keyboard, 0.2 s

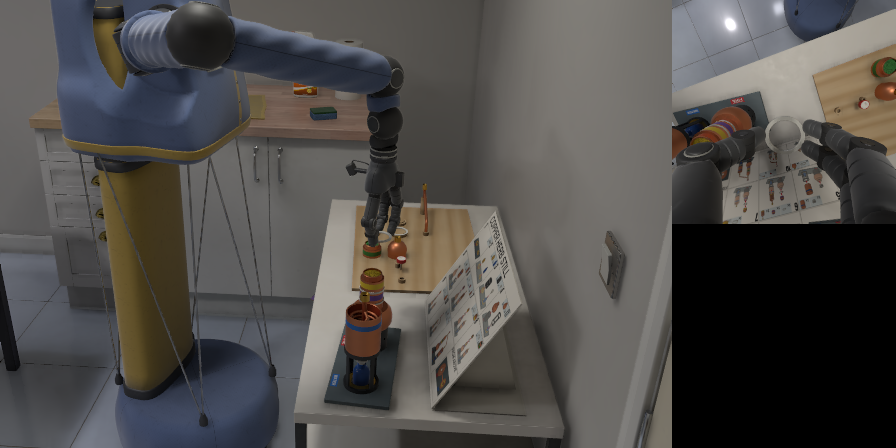R 113 764 1556, 0 100 0, 45 0 90, 47, tips 0 -36 177, 15 33 178, -15 35 178. Base. Camera 994, 1 43 90, 100 -2 0

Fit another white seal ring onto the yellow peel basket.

> a9 r8 s46 q1 x15
